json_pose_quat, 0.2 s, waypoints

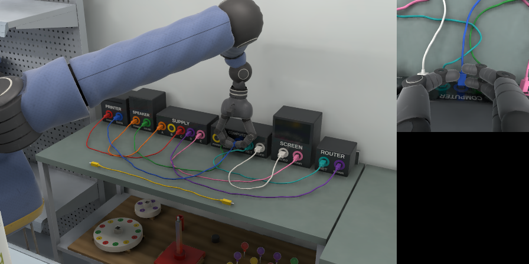R 853 -253 43, -12 0 -99, -23 97 3, 6, tips 0 -18 159, 15 7 161, -15 15 161. Base. Camera -396 -1181 824, 68 60 -42, 65 -76 -2
{"arm": {"position": [0.853, -0.253, 0.043], "rotation": [0.062, 0.118, -0.991, -0.006], "gripper": 0.006, "thumb": [0.000, -0.018, 0.159], "index": [0.015, 0.007, 0.161], "middle": [-0.015, 0.015, 0.161]}, "base": [0.000, 0.000, 0.000]}

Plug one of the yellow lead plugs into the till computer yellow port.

{"arm": {"position": [0.841, -0.255, 0.041], "rotation": [0.079, 0.122, -0.989, -0.003], "gripper": 0.000, "thumb": [0.000, 0.007, 0.142], "index": [0.015, -0.014, 0.147], "middle": [-0.015, -0.006, 0.149]}, "base": [0.000, 0.000, 0.001]}
